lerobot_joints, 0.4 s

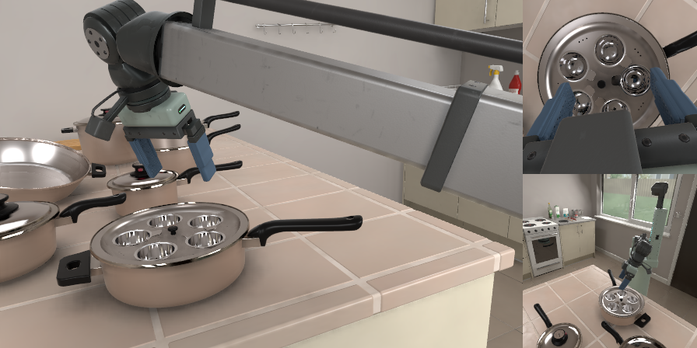R joints -80 107 239 274 -24 -102 76, 304 953 1092, 41 -1 -91, -3 -100 0, 94. Camera -192 602 1233, 89 38 -26, 38 -92 -6
{"j1.pos": -80.2, "j2.pos": 106.7, "j3.pos": 238.5, "j4.pos": 273.5, "j5.pos": -24.3, "j6.pos": -101.9, "j7.pos": 75.7, "grip.pos": 100}

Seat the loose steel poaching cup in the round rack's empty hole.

{"j1.pos": -80.3, "j2.pos": 106.8, "j3.pos": 238.7, "j4.pos": 273.7, "j5.pos": -24.3, "j6.pos": -102.1, "j7.pos": 75.7, "grip.pos": 100}
